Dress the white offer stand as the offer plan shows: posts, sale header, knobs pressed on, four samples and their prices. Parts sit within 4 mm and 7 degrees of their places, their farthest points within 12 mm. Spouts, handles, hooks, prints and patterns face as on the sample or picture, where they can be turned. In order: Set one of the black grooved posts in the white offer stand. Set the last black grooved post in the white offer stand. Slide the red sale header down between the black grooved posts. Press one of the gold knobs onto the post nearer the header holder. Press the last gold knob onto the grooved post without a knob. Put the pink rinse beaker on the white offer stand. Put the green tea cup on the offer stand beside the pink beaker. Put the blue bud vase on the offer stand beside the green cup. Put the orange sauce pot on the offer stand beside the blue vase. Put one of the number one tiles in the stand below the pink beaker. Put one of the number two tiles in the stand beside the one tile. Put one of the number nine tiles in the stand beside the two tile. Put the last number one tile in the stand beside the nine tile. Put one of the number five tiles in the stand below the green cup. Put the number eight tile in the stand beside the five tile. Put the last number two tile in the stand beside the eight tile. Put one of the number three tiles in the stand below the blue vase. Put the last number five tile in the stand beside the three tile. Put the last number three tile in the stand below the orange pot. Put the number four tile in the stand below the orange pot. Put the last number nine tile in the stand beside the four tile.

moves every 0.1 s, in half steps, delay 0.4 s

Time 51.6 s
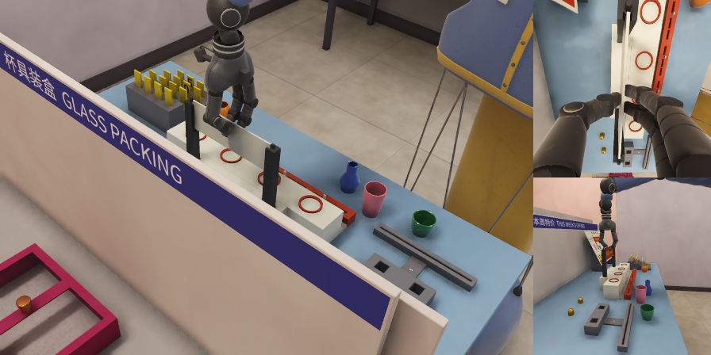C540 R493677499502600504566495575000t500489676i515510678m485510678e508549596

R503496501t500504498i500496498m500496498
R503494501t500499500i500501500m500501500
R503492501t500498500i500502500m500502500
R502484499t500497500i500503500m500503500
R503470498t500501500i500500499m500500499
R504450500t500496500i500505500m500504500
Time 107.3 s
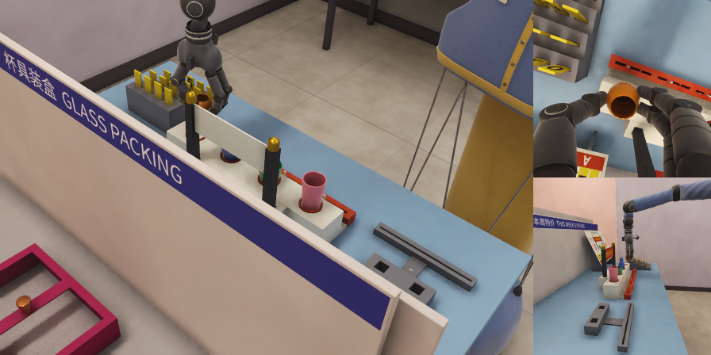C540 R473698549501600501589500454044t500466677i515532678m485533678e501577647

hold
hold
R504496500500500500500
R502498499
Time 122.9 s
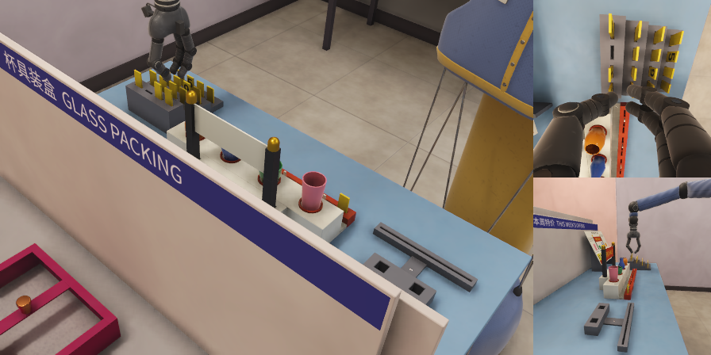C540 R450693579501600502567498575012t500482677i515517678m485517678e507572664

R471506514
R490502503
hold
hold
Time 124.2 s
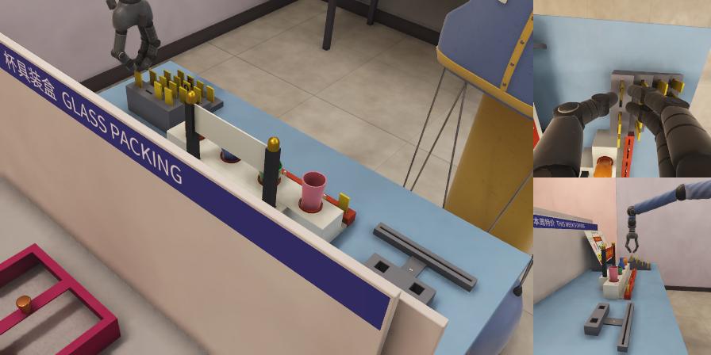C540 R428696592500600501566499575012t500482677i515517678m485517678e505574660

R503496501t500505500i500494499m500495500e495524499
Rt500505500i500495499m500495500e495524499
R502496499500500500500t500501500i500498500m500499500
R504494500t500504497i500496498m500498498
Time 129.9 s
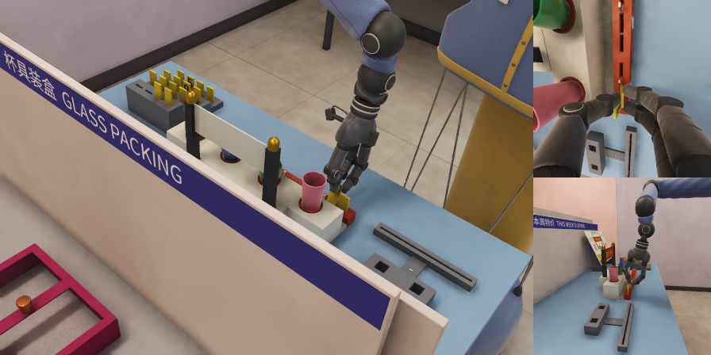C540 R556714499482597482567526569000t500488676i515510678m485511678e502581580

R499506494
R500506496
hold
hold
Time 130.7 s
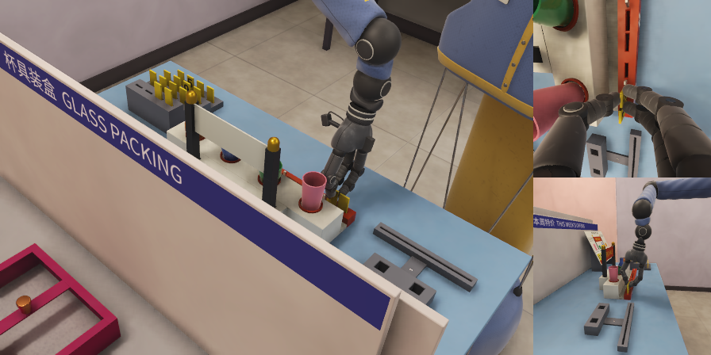C540 R554716497482597482567525569000t500488677i515510678m485511678e502583580

Rt500499500i500501500m500501500
R502496499t500498500i500503500m500503500
R504490500t500497499i500504500m500504500
R505478501t500495499i500506500m500506500
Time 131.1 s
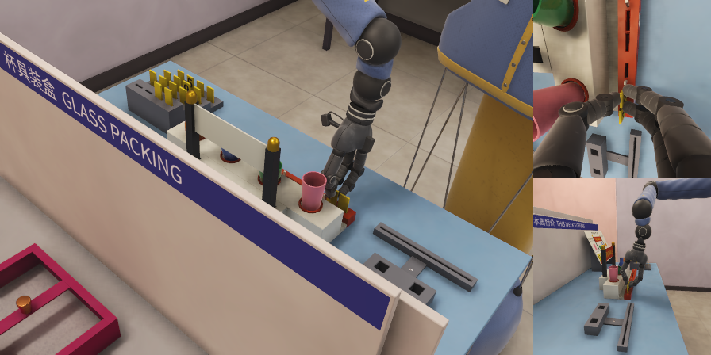C540 R554716497482597482567526569001t500488677i515510678m485511678e502583580

R503470505t500496499m500503500
R498466513t500498500e498474524
R483466526e494472545
R463470545502500499500
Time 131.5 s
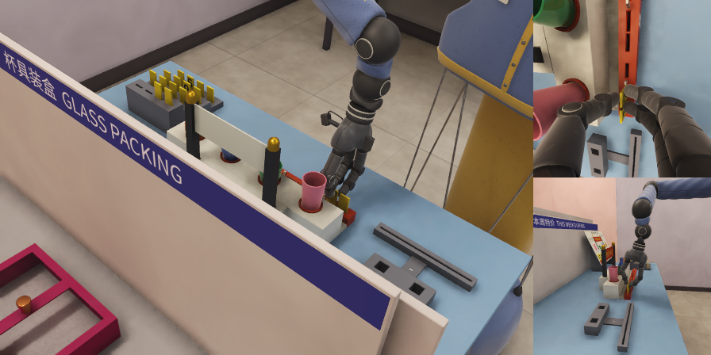C540 R554715496482597482567525569006t500485677i515513678m485514678e502582580

R450476561503498498500
R441480574503498498500
R437484578503500498500e485498629
R434486578503500498500e493498627
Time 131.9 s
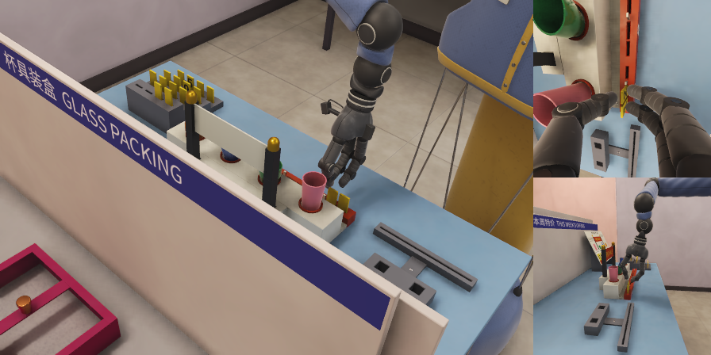C540 R552709500482597482567526569013t500481677i515517679m485517678e502577585

R436488577503498498500e500498623
R437492578503498498500
R437492578503500498500
R435494579503500498500e514508619
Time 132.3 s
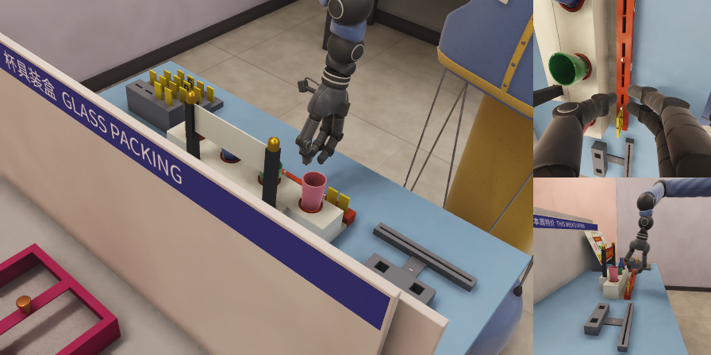C540 R539704515484597484567523570013t500481677i515517679m485517678e498575610

R434494578503500498500
R436494577503500498500
R434494578504498500500
R435496579504498500500e528512595
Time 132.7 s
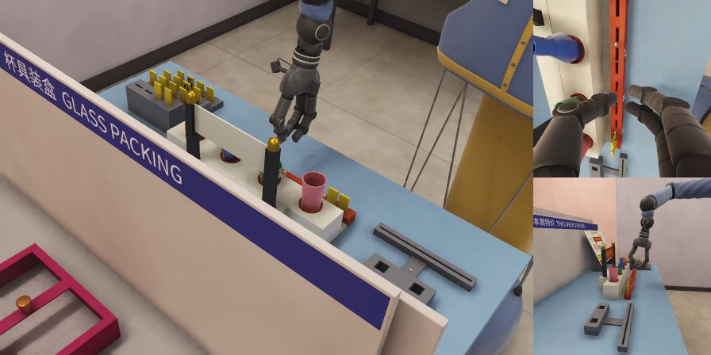C540 R525703533486598485567520572013t500481677i515517679m485517678e499575636

R435496579503500498500e531510589
R435496579503500498500
R434498578
R436500577504500500500
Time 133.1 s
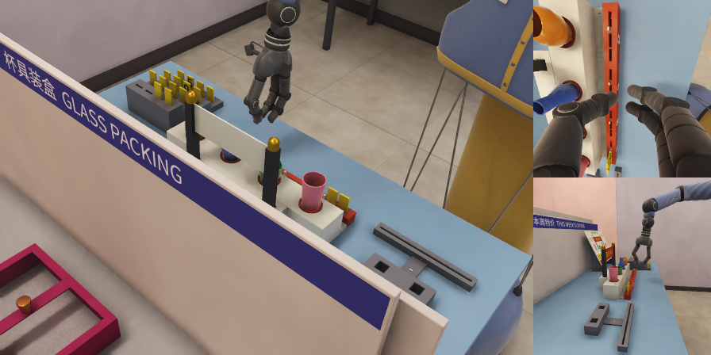C540 R510702550488598487567517573013t500481677i515517679m485517678e504578660

R434500578504500500500e529514562
R434500578503500498500e530512559
R435500579503498498500e528516551
R437502578504498500500e524520546
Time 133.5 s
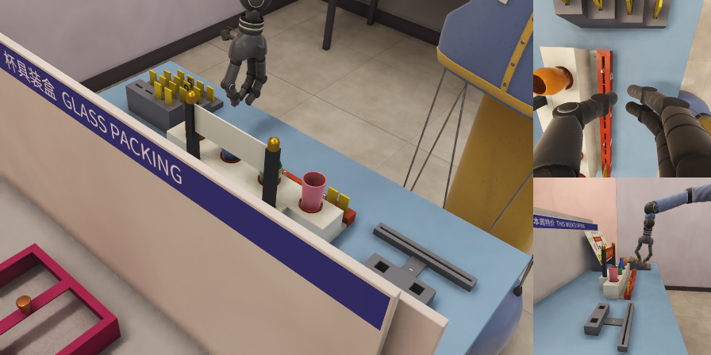C540 R496702568490599489566515573013t500481677i515517679m485517678e512581679

R434504578504500500500e521516536
R435504579504500500500e520516535
R437506578504500500500e517516529
R437508578504500500500e513508518
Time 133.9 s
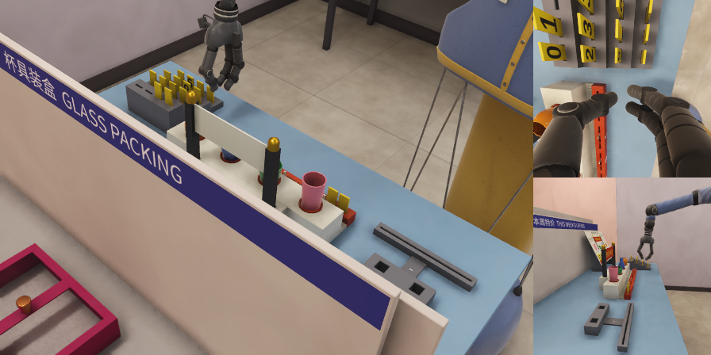C540 R481703586493599491566512574013t500481677i515517679m485517678e518584692

R437512574
R443514566502498499500
R457516553
R475518533503500501500
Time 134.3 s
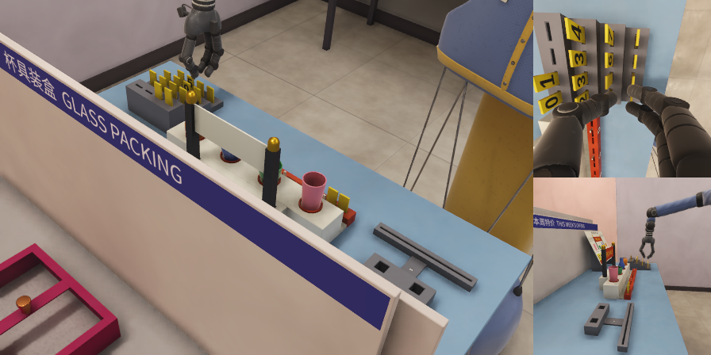C540 R467705604494600493566509575013t500481677i515517679m485517678e523588700

R488512516
R498502504
hold
hold
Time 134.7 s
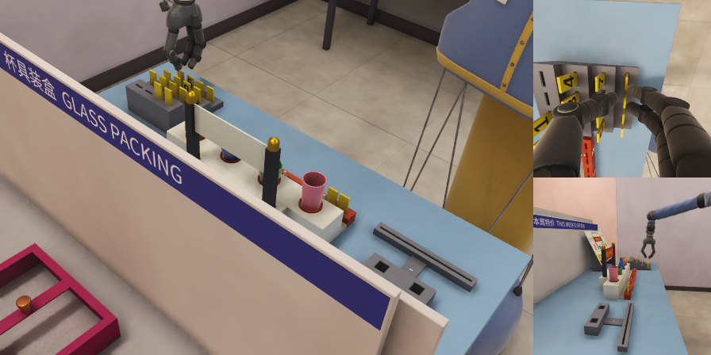C540 R454709618496600494565507576013t500481677i515517679m485517678e525590703

hold
R503510498502500499500
R503522498
R503528498e494524497
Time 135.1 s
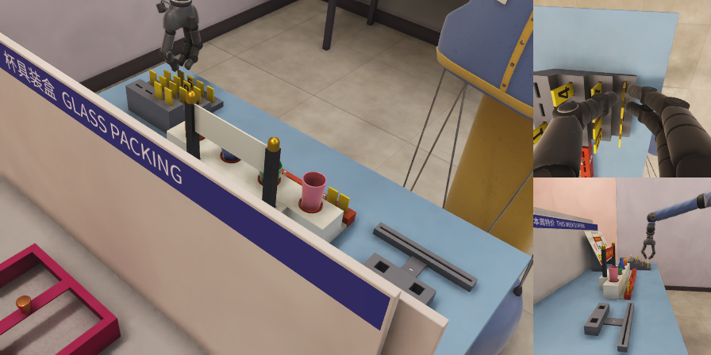C540 R452711621496600495565506575013t500481677i515517679m485517678e525590702

R504524502t500504500i500495499m500496500e498530501
R504516502t500505500i500494499e497520499
R504504500t500505500i500494500m500495500
R503496498t500505500i500495500m500495500
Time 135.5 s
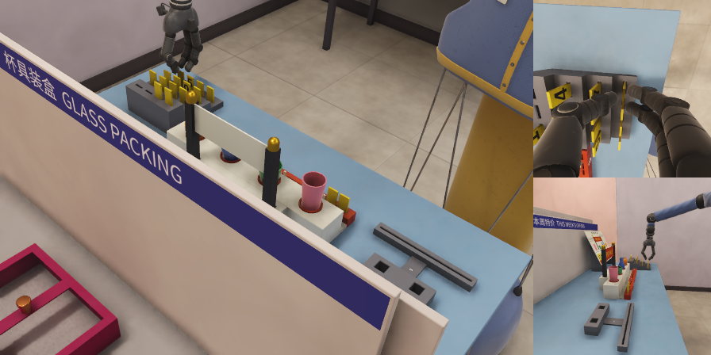C540 R453713621496600496565505576013t500481677i515517679m485517678e524591701

R504502500t500505500i500495500m500495500
R502498499t500501500i500499500m500499500
R502494499t500504498i500497499m500498499
R502484499t500508496i500494497m500495497
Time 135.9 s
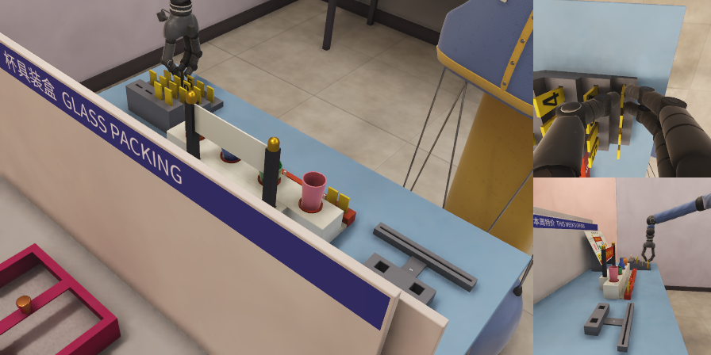C540 R453717621496600496565506575005t500486677i515512678m485513678e523595701

R504468500t500510495i500492496m500493497
R505448497
R508432493t500510496i500492497m500493497
R514424485502500499500
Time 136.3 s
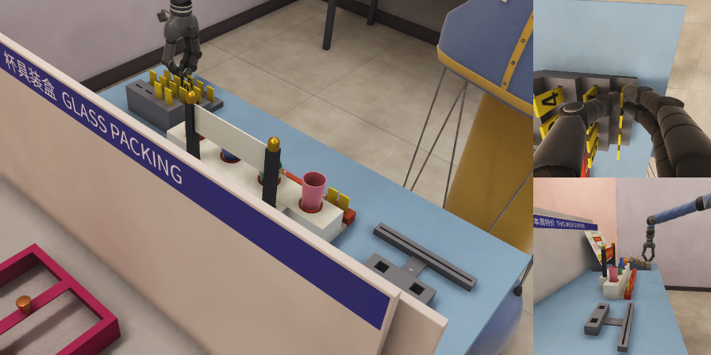C540 R453717621496600496565505576002t500487677i515511679m485512678e523595701

R523424472
R533428458e493472483
R545436446503500498500
R556444433
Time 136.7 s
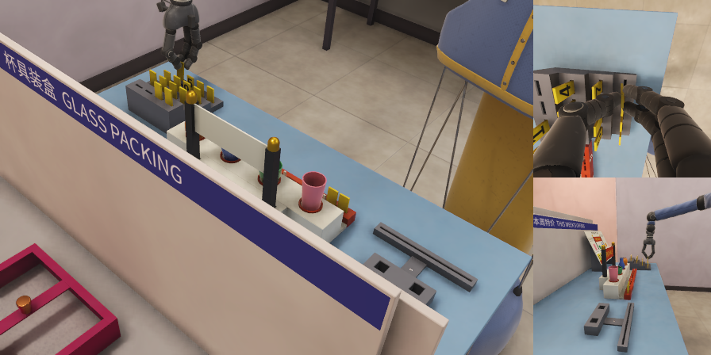C540 R453708620496600496565506576000t500489676i515510678m485511678e525593703

R562456424
R566470419e477470460
R567478417501500497500e474458452
R569486416e473464446
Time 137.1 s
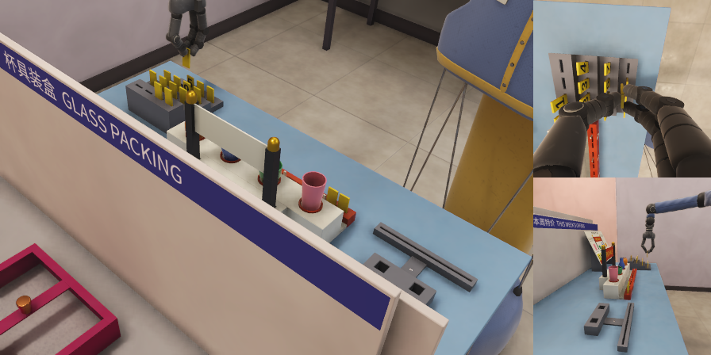C540 R460693612496600497565505576000t500489676i515510678m485511678e524588701

R572494416501500497500e472476440
R569496416501500497500e470482437
R569498416501500497500e470486437
R569502416e471488434
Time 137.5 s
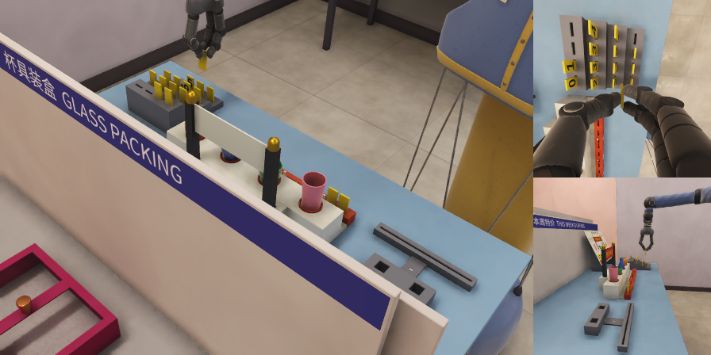C540 R473686595496600498565504576000t500489676i515510678m485511678e519580693

R570506417e472490428
R569508416501500497500e471490422
R570512417e471494419
R567514417e474498420
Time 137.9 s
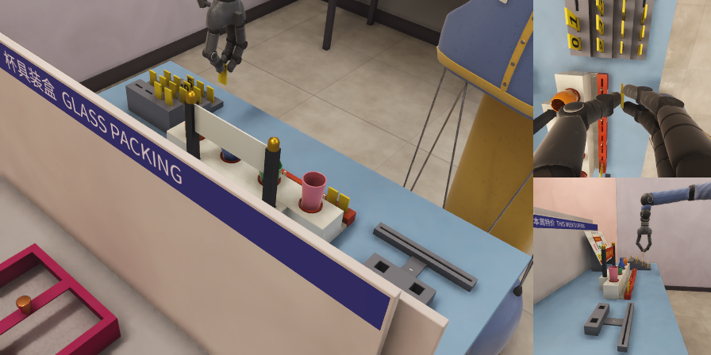C540 R487686576497600500566502575000t500489676i515510678m485511678e513575679

R568516418499500498500e477500414
R569518420501500497500
R568516418
R568520418
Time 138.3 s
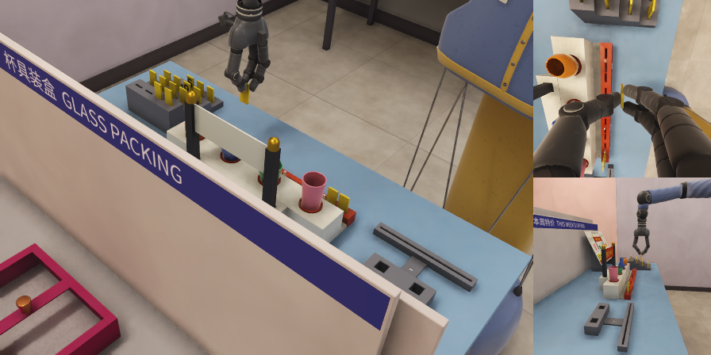C540 R502688558498600501566501575000t500489676i515510678m485511678e506571660

R566522419e489506402
R566524419501500497500
R566524419
R567528421
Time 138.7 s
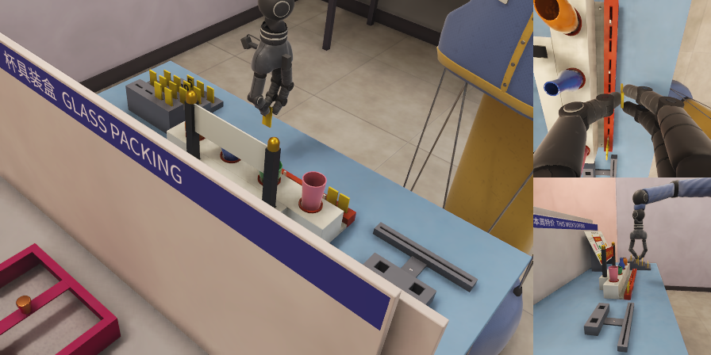C540 R516693540499600501566499575000t500489676i515510678m485511678e501571639

R566530422500500500500e502522400
R562530427e507522401
R553528436500500500500e506526420
R539524456e505526446
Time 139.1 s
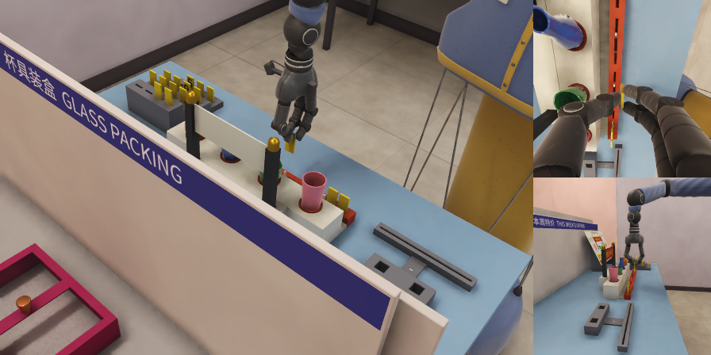C540 R530698522500600502566498575000t500489676i515510678m485511678e499573615

R523518475499500498500e503518470
R510508489e499512494
hold
R503498501
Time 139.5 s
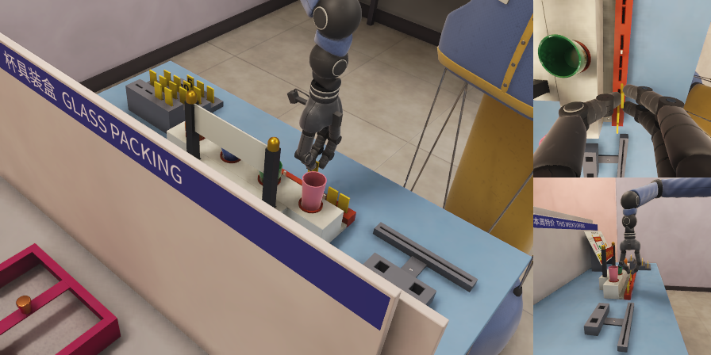C540 R543706506500600503566497575000t500489676i515510678m485511678e500577593

hold
hold
R502502499
R502506499501502502500
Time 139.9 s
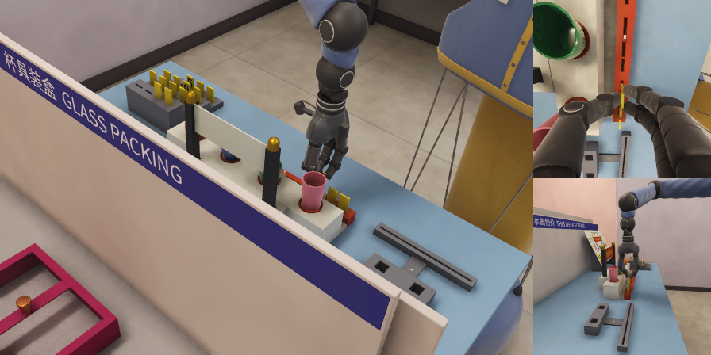C540 R545708502501600503566497575000t500489676i515510678m485511678e500579589

R503510501501504502500
R502510499501504502500
R502508499501504502500
R503508501
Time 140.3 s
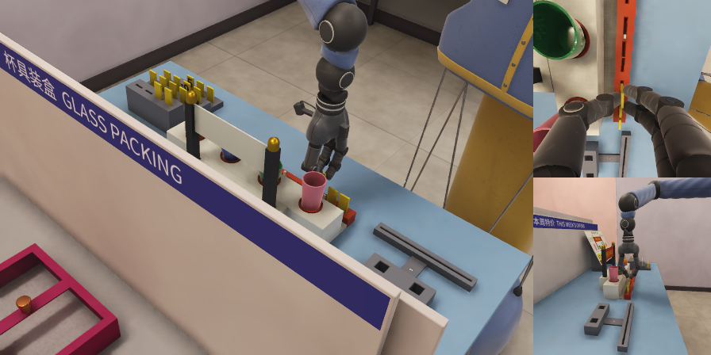C540 R545709502501600503566497575000t500489676i515510678m485511678e500580589

R503510501
R502510499
R503508498
R504508500
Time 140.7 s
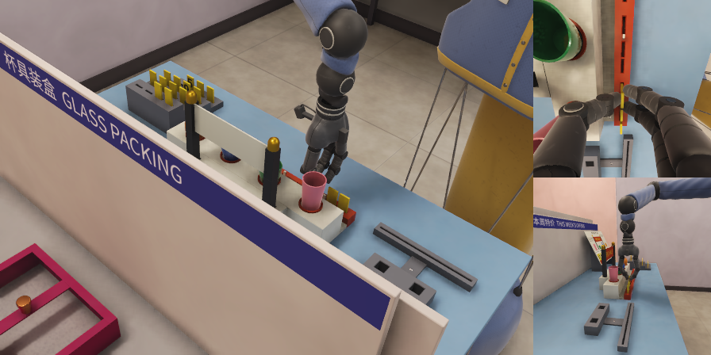C540 R545711502500600504568497573000t500489676i515510678m485511678e500581587

R503508501
R502508499
R502506499
hold
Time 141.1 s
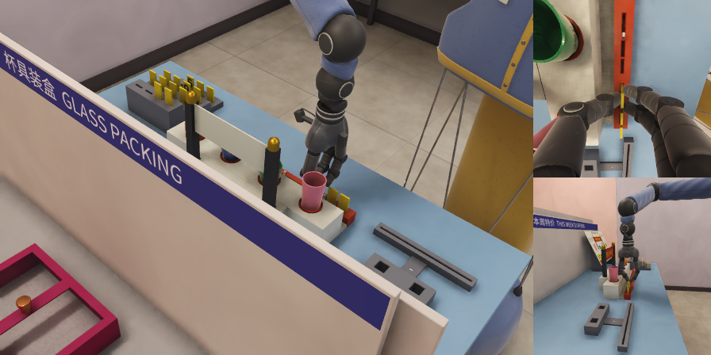C540 R545714502500600504568497573000t500489676i515510678m485511678e500583587

hold
Rt500507497i500493497m500494498
Rt500503499i500497499m500498499
R502496499t500499500i500501500m500501500
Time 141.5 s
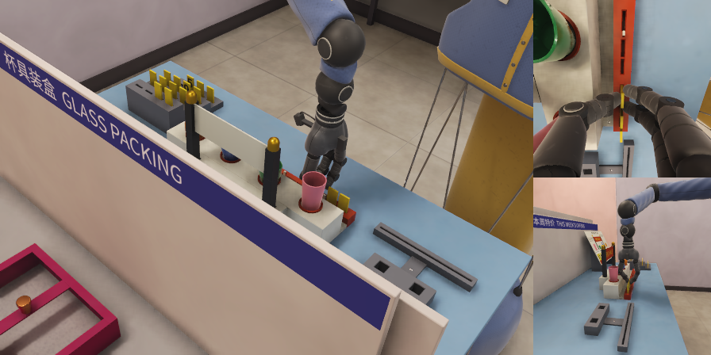C540 R545716502500600504568497573000t500489676i515510678m485511678e500585586

R502492499t500498500i500502500m500502500
R503482501t500497500i500503500m500503500
R503472501t500496500i500504500m500504500
R502466511t500496500i500505500m500504500
R498464524t500497500m500502500
R479464543t500498500i500502500m500501500e495472554
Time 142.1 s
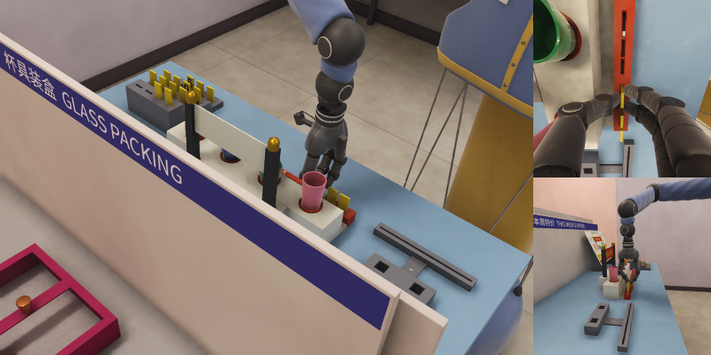C540 R545715502500600504568497573003t500487677i515512678m485513678e500585586

R455462554
R439466561500498500500
R427470566
R420472565e497484599
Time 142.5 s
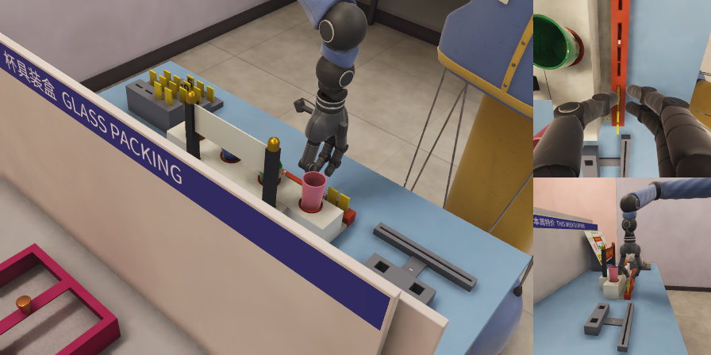C540 R544708506500600503568497573012t500482677i515517678m485517678e500581591

R418474562
R417476560
R417478560500498500500
R414480559e507496584
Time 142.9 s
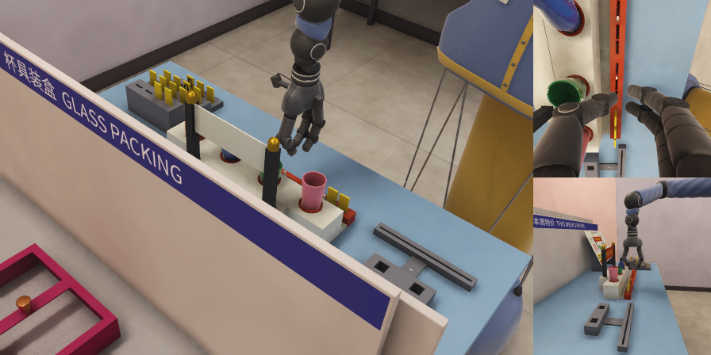C540 R530702520500600503568498574013t500482677i515517678m485517678e498576610

R415482561e509494576
R414482559e510498568
R415482557e510500561
R413486558499500503500e511504558
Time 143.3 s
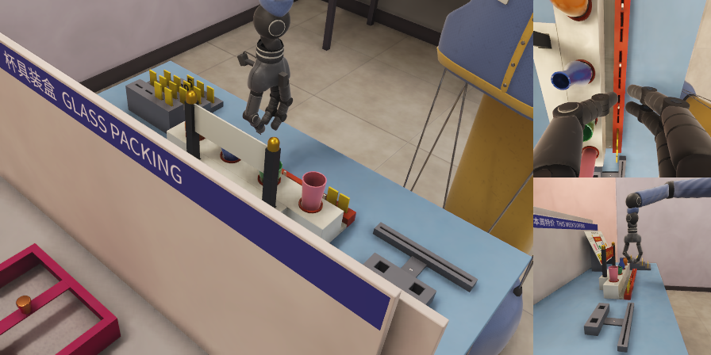C540 R511697534501600502567498574013t500482677i515517678m485517678e499573630

R412486556e511504554
R412486556501498502500
R412488556501498502500
R412492556
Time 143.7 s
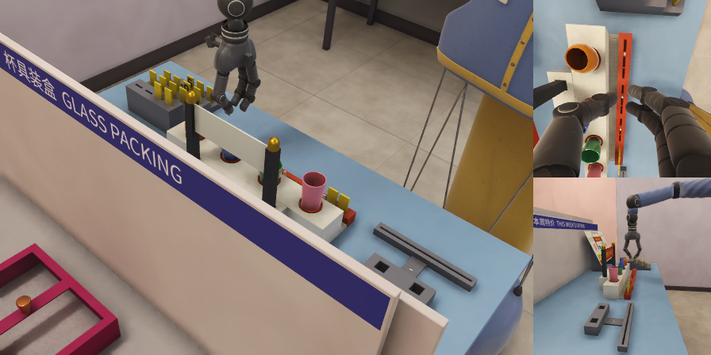C540 R492694547501600502567498574013t500482677i515517678m485517678e502572645

R413492558e507504528
R412494556e505502516
R411496554e503506512
R420504549499498503500e499512505
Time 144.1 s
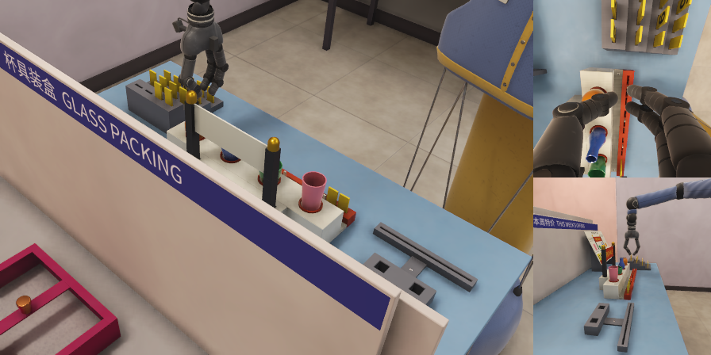C540 R472692560501600502566498575013t500482677i515517678m485517678e504573656

R430510543e497512499
R454514529
R476512514
R493506504
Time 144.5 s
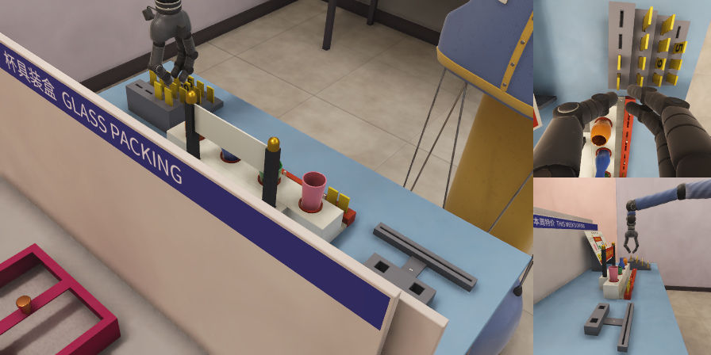C540 R452692573501600501566498575013t500482677i515517678m485517678e505574660

hold
hold
hold
R502510499
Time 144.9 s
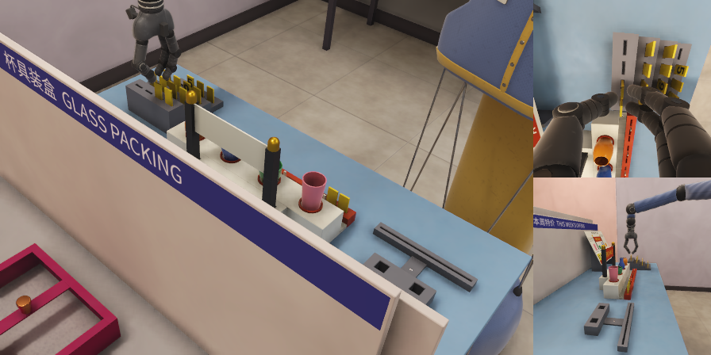C540 R443695578501600501565499576013t500482677i515517678m485517678e505576661

R502522499
R503528501
R503524501t500504500i500495500m500496500
R503512498t500505500m500495500
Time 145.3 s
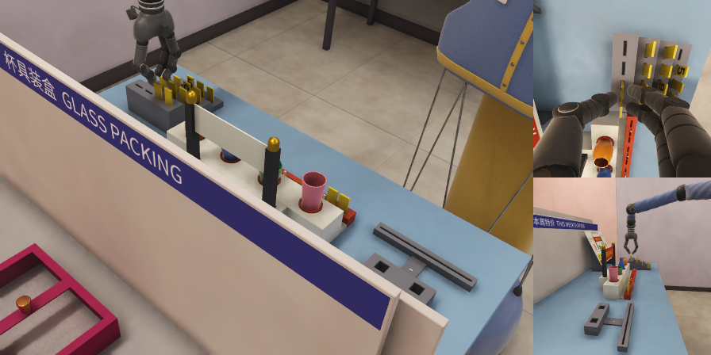C540 R443696578500600501565499576013t500482677i515517678m485517678e505576661

R503502498t500505500i500494500m500495500
R504498500t500505500i500494500m500495500
R503498501t500505500i500494500m500495500
Rt500501500i500498500m500499500
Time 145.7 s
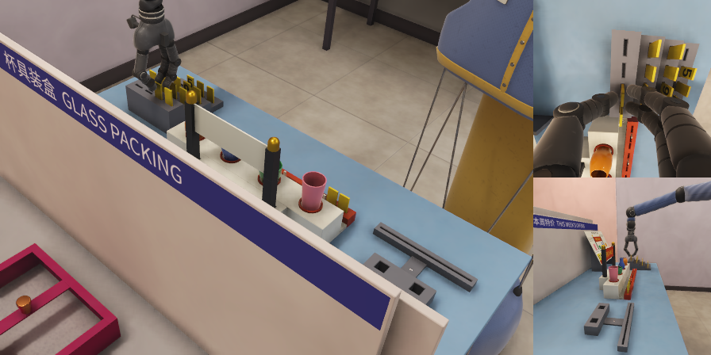C540 R443702579500600501565499576009t500483677i515515678m485515678e504579660

R502496499t500504498i500496498m500497499
R503486501t500508496i500494496m500495497
R504472500t500511495i500492496m500493497
R510458506
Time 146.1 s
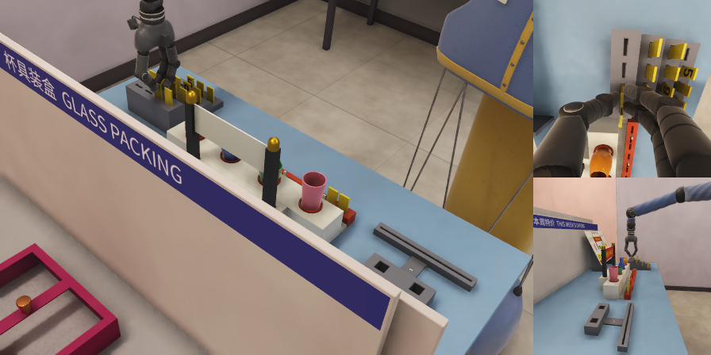C540 R443702578500600501565499576001t500487678i515511679m485511679e504579660

R520454511i500491497m500492497
R538452517
R555456514502500499500e515486533
R571462498e512486525
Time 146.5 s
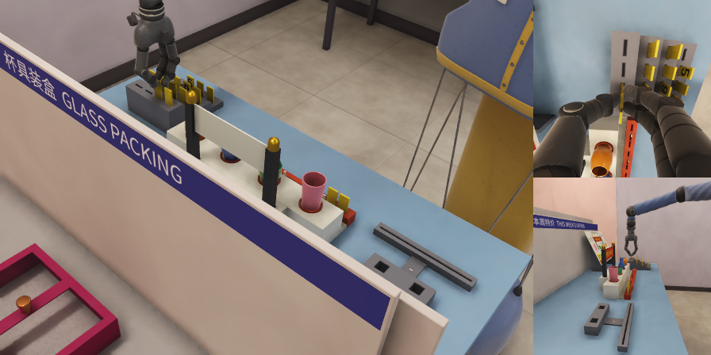C540 R443699579500600501565499576000t500488677i515510678m485511678e505578661

R586470480e508488514
R592482463e502492499
R594490450e495494484
R591498442e490500476
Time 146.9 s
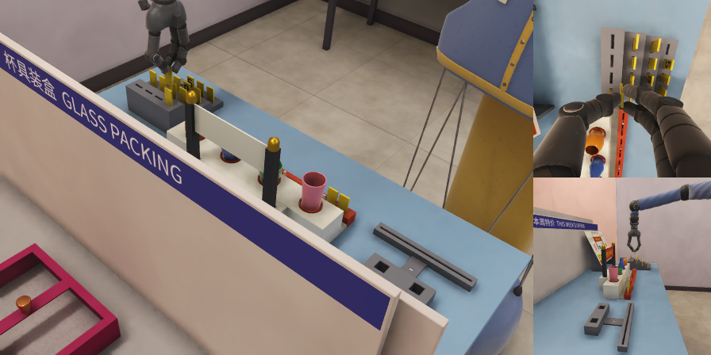C540 R452689581500600501565499576000t500488677i515510678m485511678e508575668

R589502439e487500466
R588508437e484500454
R586510433501500497500e482500450
R584514430e481502444
